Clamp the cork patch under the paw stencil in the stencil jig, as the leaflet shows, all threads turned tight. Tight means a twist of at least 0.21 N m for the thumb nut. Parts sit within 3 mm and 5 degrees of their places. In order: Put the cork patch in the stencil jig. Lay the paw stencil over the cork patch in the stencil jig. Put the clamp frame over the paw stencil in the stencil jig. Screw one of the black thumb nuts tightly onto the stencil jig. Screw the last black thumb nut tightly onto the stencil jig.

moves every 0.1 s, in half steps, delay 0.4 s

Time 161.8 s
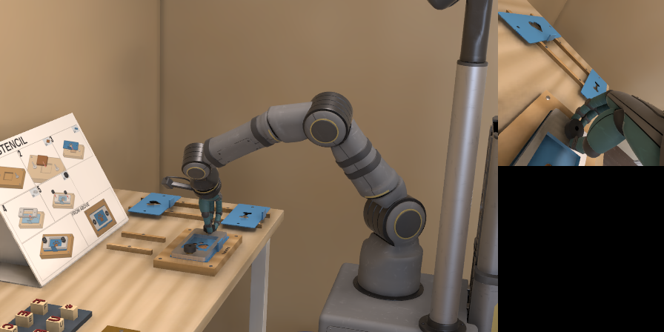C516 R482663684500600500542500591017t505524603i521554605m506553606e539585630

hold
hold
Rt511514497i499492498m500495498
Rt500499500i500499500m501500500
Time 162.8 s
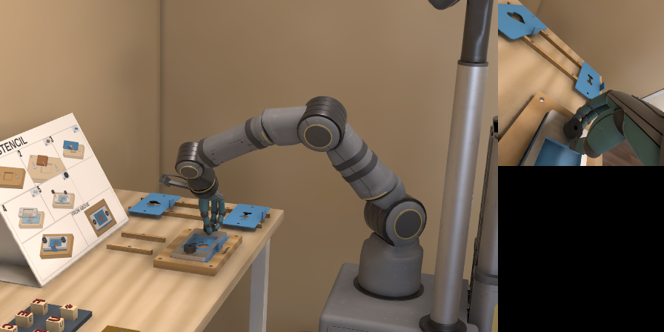C516 R482662684499600500551500586019t505523603i520556605m505552605e537586630

Rt505495501i500505500m501512499
Rm500504500
Rt502500500m500499500
hold
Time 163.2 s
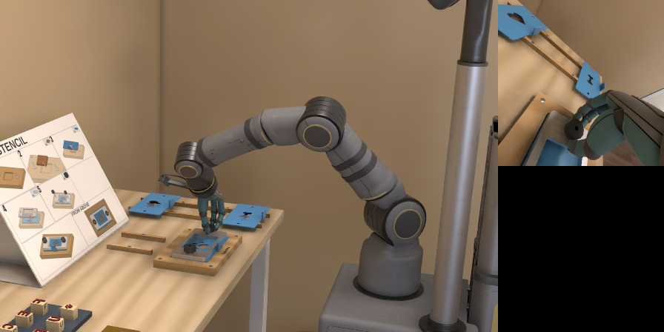C516 R481662684499600500551501586030t508517604i520561606m505559605e537586630

R500492500
R500476500
R500470500
hold
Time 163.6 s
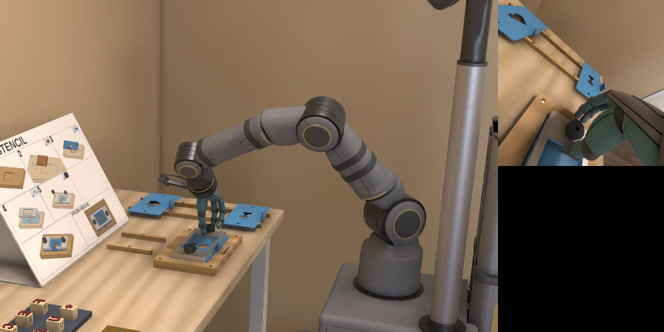C516 R481662684499600500551501586038t512514605i520564605m505565605e537586630

hold
hold
R500472503500496500500t500497500i500503500m500503500
R500444503500490500500t500492500i500508500m500508500
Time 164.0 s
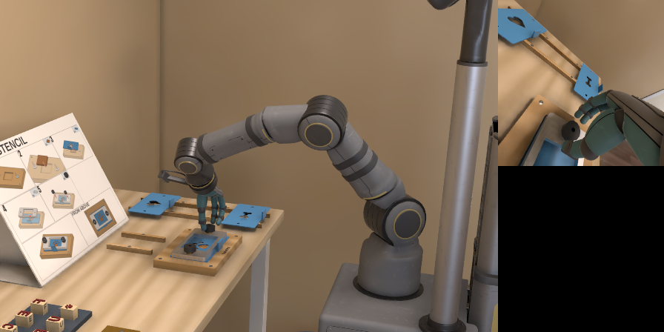C516 R481659684499600500551501586038t513514604i520564605m505564605e539585630

R500420503500464500500t500487500i500513500m500513500
R500416500500440500500m500511500
R502424501500426500500
R502436501500430500500t500497500
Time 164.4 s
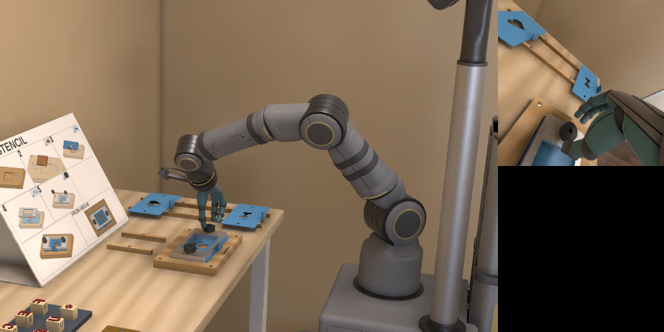C516 R481656684499600500550500587040t512513604i520566606m505566605e541584630

R499454502501446498500
R499468502501462498500
R499482502500480500500
hold
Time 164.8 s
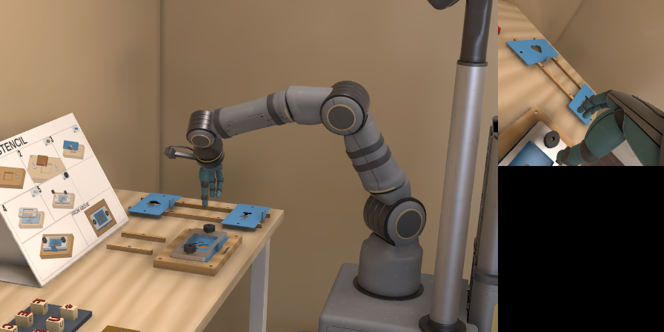C516 R482641684499600500516501599063t512502605i520577606m505578605e555575634

hold
hold
hold
hold
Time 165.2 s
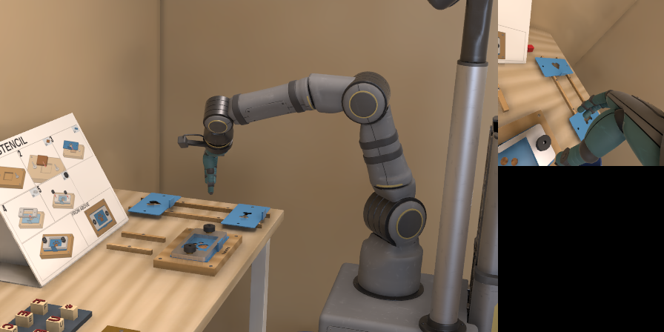C516 R481636684499600500493500600065t512501605i520578606m505578605e560573636

hold
hold
hold
hold
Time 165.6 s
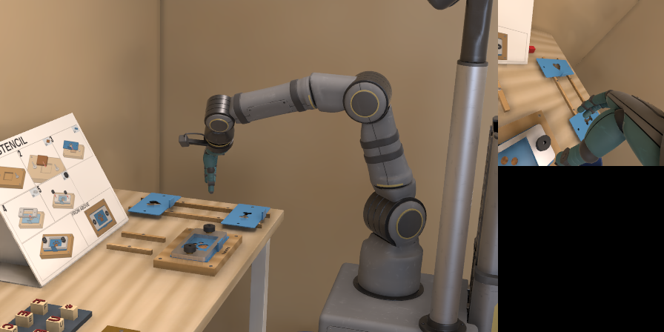C516 R481636684499600500493500600065t512501605i520578606m505578605e560573636

hold
hold
hold
hold
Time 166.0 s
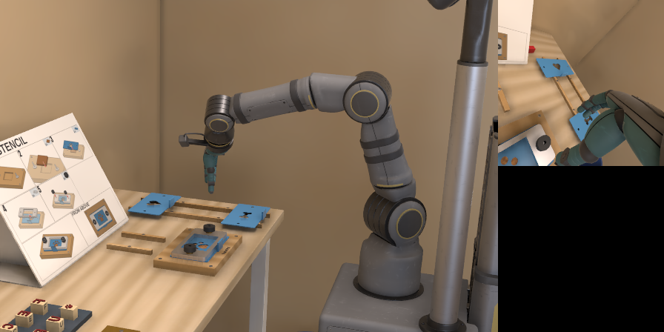C516 R481636684499600500493500600065t512501605i520578606m505578605e560573636

done
